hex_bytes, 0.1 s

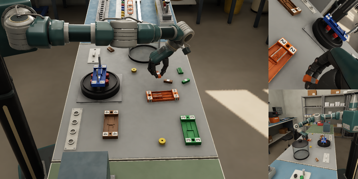R 105 774 1024, 0 100 2, -98 0 -22, 9, tips 15 31 124, 24 54 125, 6 56 125, -10 42 56, -22 42 51. Base. Camera 832, 0 65 76, 100 0 0

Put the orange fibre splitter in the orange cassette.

8777FF8057EF800665FFF800800800800800800800800800800800800800800800800800800
